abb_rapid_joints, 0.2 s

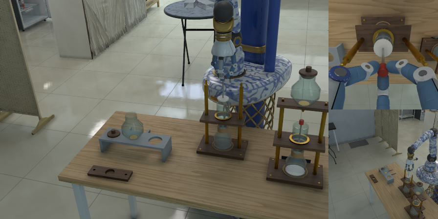R joints 18 4 48 113 -3 64 -50, 376 172 343, 0 1 -100, 14 99 1, 10, tips 0 -14 146, 12 7 146, -10 6 146. Torso joints 509. Base. Camera 1502 904 957, -63 -60 -49, -66 75 -7
MoveAbsJ [17.8,4.0,48.0,113.3,-2.8,63.8,-50.4], vmax, fine, tool0;
g_MoveTo 10.5;
Set_thumb [0.0,-14.4,145.9];
Set_index [11.7,6.7,146.1];
Set_middle [-10.4,5.7,146.3];
Set_torso [509.5];
Set_base [0.0,0.0,0.0];

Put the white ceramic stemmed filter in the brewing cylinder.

MoveAbsJ [17.5,5.1,48.0,113.3,-3.4,63.6,-50.2], vmax, fine, tool0;
g_MoveTo 0.0;
Set_thumb [0.0,-6.1,141.8];
Set_index [0.8,0.5,140.1];
Set_middle [-0.7,-1.1,140.9];
Set_base [-0.1,0.0,0.0];
